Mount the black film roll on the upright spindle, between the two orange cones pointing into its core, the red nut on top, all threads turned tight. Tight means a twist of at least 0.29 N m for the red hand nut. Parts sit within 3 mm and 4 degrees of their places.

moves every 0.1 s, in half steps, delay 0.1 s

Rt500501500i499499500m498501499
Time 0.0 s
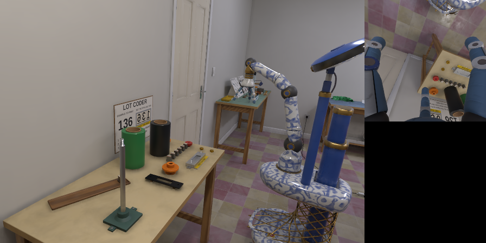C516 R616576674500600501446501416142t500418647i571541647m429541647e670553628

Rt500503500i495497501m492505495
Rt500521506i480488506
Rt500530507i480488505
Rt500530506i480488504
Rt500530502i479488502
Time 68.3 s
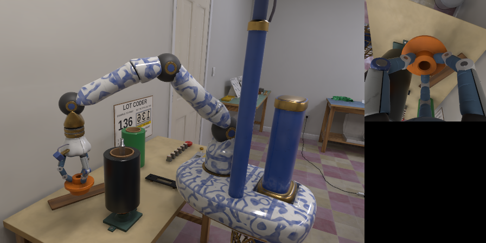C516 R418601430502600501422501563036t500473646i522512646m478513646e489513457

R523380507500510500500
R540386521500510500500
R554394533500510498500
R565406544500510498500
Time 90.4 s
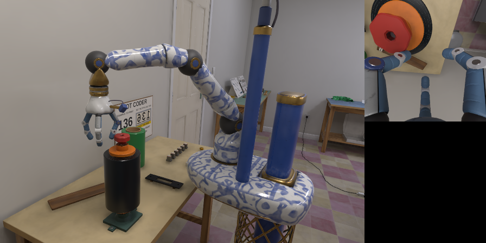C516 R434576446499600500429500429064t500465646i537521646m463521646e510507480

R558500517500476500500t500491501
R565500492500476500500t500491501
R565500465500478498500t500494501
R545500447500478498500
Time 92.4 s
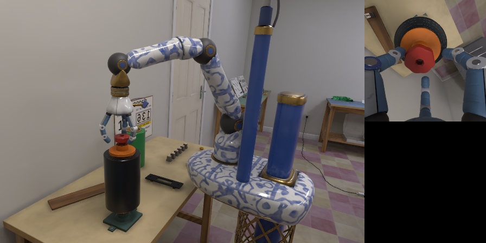C516 R449577447499600500499500400072t500453647i537521646m463521646e520499486

Rt500504499
Rt500505499
Rt500506499
R498498498
Rt500506499
Rt500507499
Rt500504499
R515498496500490500500t500503500i498500500m502499500
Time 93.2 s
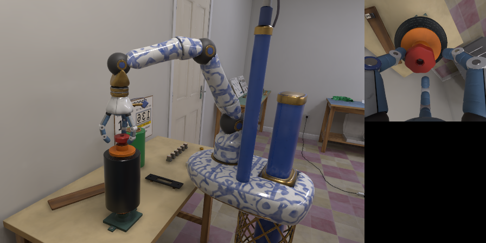C516 R449577448499600500499500400071t500454647i537521646m463521646e520499486

R535498494500474500500t500511498i487493497m513492497
R546498485500464500500t500523494i473485491m527484490
R548500469500462500500t500535489i463479482m537478481
R534500452498462500500t500532489i474485486m526485486
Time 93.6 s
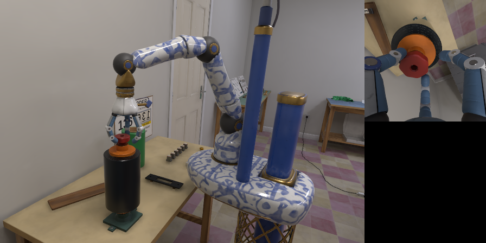C516 R456577446500600500518500402046t500456646i521512642m479513642e525496487

R510498437498460500500t500502501i520511508m479512508
R482500449500460498500t500483506i528517513m472517513
R467500474500460500500m473517511
R460500499500462502500t500489502
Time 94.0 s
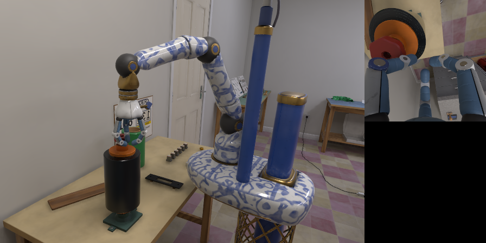C516 R457576435500600500546500411046t500469645i527515646m473516645e520499483

R455504525498462500500t500489501
R466504548498462500500i502501500
R486502565500464500500t500488500e509490525
R510500568500464500500t500490500
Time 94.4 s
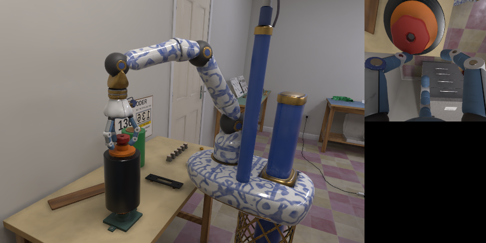C516 R449577440500600500570500429063t500461646i534520647m466520646e517501486

R531500562500464500500t500496500
R544500550500464500500
R553500532500464500500t500502501
R557500513500464500500t500505501
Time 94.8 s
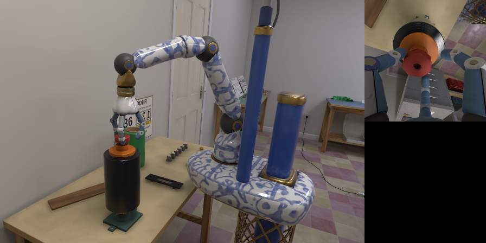C516 R456577453500600499587500451068t500453646i534520647m466520646e527495493

R555500493500462500500t500507500
R542500469500462498500t500510500
R518500448500462498500t500510499
R487500442500458500500t500505500
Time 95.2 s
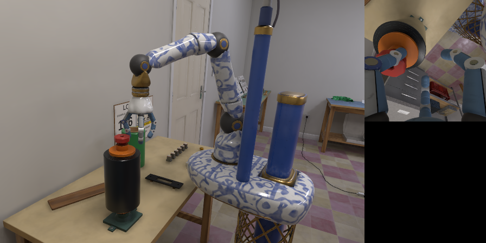C516 R467577451500600499597500476062t500463646i534520647m466520646e532493494

R462502461500458500500t500497501
R449502488498460500500t500494501
R444502509498462500500t500490502
R438502531500474500500t500486503
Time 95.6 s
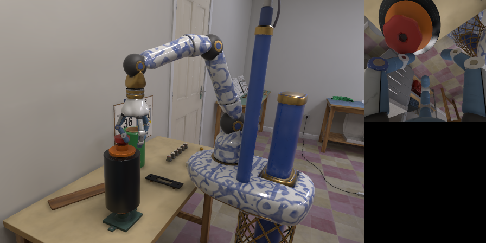C516 R460577443500600499600500508056t500472644i534520647m466520646e523496492

R432502548t500482504
R437504553t500476505
R453506553t500469506
R485504520500504500500t500489501
